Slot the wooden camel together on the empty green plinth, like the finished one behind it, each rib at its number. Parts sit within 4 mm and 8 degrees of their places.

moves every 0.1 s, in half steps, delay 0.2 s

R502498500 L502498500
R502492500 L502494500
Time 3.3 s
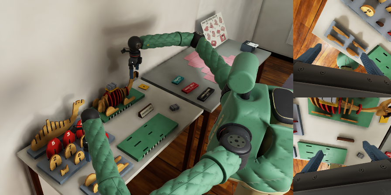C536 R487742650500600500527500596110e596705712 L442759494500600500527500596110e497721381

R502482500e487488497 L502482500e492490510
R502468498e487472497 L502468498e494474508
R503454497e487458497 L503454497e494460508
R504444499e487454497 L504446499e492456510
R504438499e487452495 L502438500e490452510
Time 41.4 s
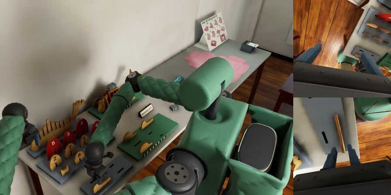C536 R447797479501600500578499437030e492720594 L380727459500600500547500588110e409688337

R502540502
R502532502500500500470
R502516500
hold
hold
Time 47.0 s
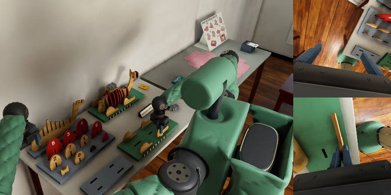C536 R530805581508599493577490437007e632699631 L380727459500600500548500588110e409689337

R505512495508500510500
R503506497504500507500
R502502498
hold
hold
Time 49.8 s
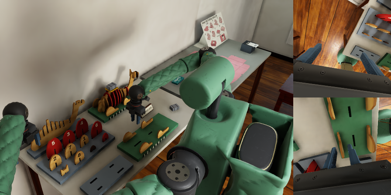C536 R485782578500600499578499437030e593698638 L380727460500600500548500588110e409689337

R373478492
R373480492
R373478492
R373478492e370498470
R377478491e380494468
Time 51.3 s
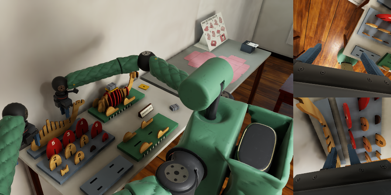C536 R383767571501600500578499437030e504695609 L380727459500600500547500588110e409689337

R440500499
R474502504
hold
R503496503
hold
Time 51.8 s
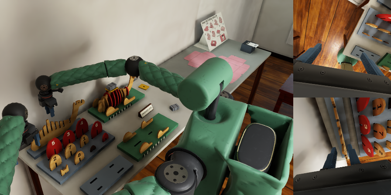C536 R368767571500600500578500437030e492696599 L380727459500600500547500588110e409688337

R502500500
R502508500
R502518502
R503530503
R503540503
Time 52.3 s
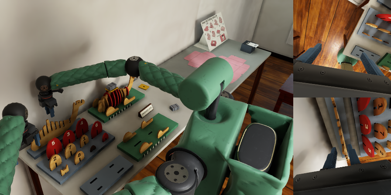C536 R368769571500600500578500437030e492697598 L380727459500600500547500588110e409689337

R502548502
R502550500
R502550500498498500500
R502546502
R505540503
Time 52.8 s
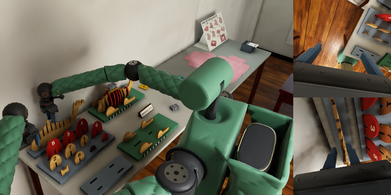C536 R368780571500600500578500437030e491702597 L380727459500600500547500588110e409689337

R504530501500500502470
R502514502
hold
hold
hold
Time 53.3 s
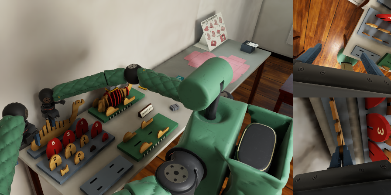C536 R368789571500600499578500438008e491707596 L380727459500600500547500588110e409689337

R502482502
R502464502
R504438501
R508420500
R521400501
R539388501500500498500
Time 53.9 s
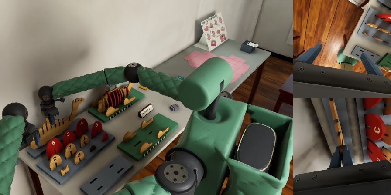C536 R368781572500600499578500438008e492702598 L380727459500600500547500588110e409689337

R563394506
R586410507497500497500e549458544
R607432511
R619452510497500497500
R627474510497500497500
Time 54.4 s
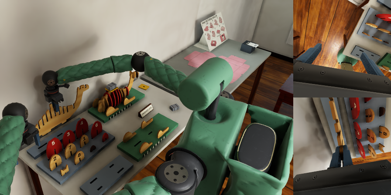C536 R382756573501600499578499438008e507689612 L380727459500600500547500588110e409689337

R627488510497500497500
R632502511497500497500
R629510510497500495500
R627514510e589510539
R631516509497500497500e592510537
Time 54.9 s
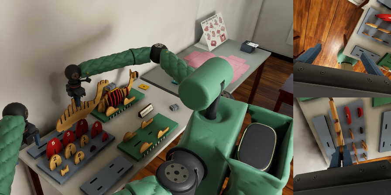C536 R415752575502600497578496438008e533688627 L380727459500600500547500588110e409689337

R629514510497500497500e594512534
R627516510e592514526
R629514510497500497500e597512523
R629514510497500495500e601510520
R631516509e604510516
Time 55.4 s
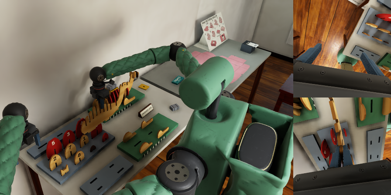C536 R448756577504600495578494438008e562690636 L380727459500600500547500588110e409688337

R629516510499500496500e603512510
R625518509497500497500e601512504
R625524509497500495500e609512502
R621534510e606512497
R619546508e605518491
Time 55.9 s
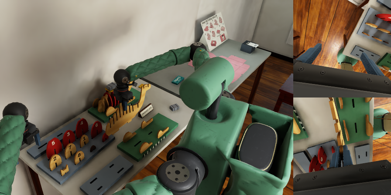C536 R481761580507599493578490438008e593692639 L380727459500600500547500588110e409688337

R602564506500500498500e584516489
R579576505
R548572502500500498500
R520554500
R504526499
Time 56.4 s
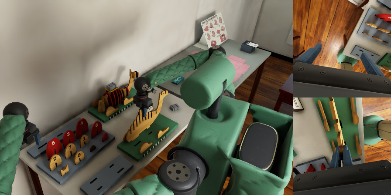C536 R507778582509599492578488438008e615696636 L381727459500600500547500588110e409688337

R502506498
R502496498500500500500
hold
hold
R502502500
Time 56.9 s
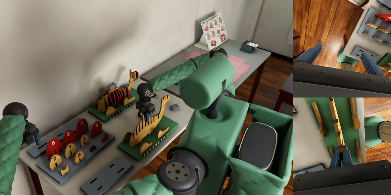C536 R508784582509599492578488438008e615697636 L380727460500600500548500588110e409688337

R504510499500502498500
R502510500
R500504500500502500500
R495500503
R491500506500502502500
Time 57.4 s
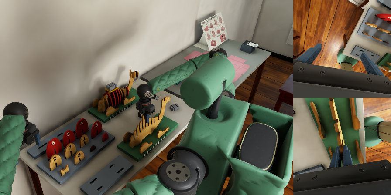C536 R508785582510599491577487437008e615698636 L380727460500600500547500588110e409688337

R491502506
R495502505503502505500
R503504497508500510500
R514510489514500517500
R519516485514498517500
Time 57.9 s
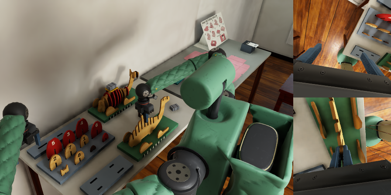C536 R507786583511599491576486437008e614698636 L380727459500600500547500588110e409688337

R518514488511500514500
R510508490
hold
hold
hold
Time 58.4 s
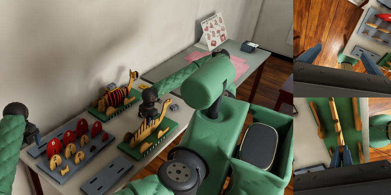C536 R510788581500600500577500437008e619698635 L380727459500600500547500588110e409688337

R502496498500500500500
hold
hold
hold
R502496498500500500514
R502498498
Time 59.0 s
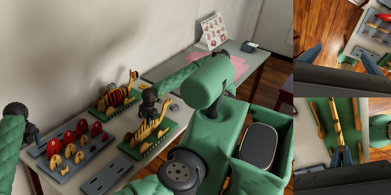C536 R510788581500600499577499437008e619698635 L380727460500600500547500588110e409688337

hold
hold
hold
R502484500
R503466497
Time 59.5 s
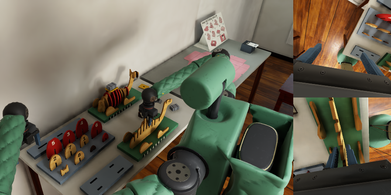C536 R510788581500600499577499437022e619698635 L380727459500600500547500588110e409688337

R503442497
R502426498
R502414498
R502410498
R476426493
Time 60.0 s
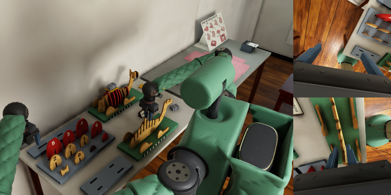C536 R511774581500600499577499437022e623695634 L380727459500600500547500588110e409688337

R435454486e415490521
R399488478500498500500
R381516473500498500508
R377536472500498500500
R377538472e347522504
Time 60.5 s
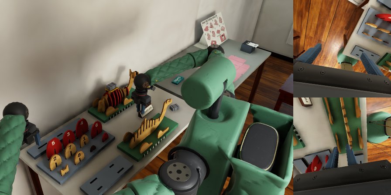C536 R492765577501600499578499437022e602694638 L380727460500600500547500588110e409688337

R376538470500496502500e347516495
R379538472
R379538472
R379538474500498502500
R377540474500496502500
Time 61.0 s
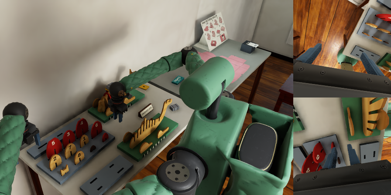C536 R459776570501600499579499439030e565699636 L380727459500600500547500588110e409688337

R376542477
R378540476502498502500e373524453
R388538478
R405532480500498502500
R436530488
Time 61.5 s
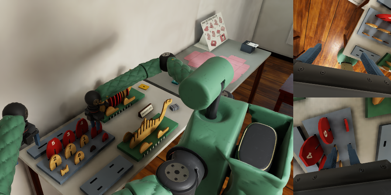C536 R427787564501600500580499441030e534705626 L380727459500600500547500588110e409688337

R469518497
hold
R502500502
hold
hold
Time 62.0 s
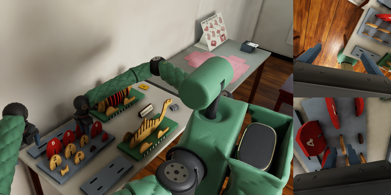C536 R418792562501600500581499441030e526708622 L380727459500600500547500588110e409688337

hold
hold
R505498503
hold
hold
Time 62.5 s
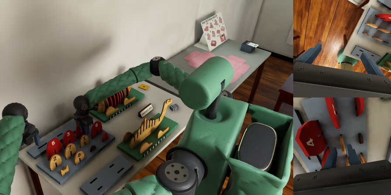C536 R417792562500600500581499441030e526708622 L380727459500600500547500588110e409688337

hold
hold
R502510502
R502524502
R502536500
R500538500
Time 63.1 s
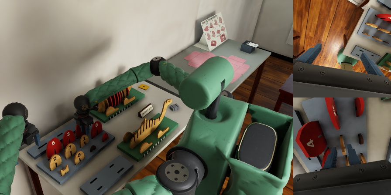C536 R418794562501600500581499441030e526710622 L380727459500600500547500588110e409688337

R502538502
R502530502500498502470
R502516502
hold
hold
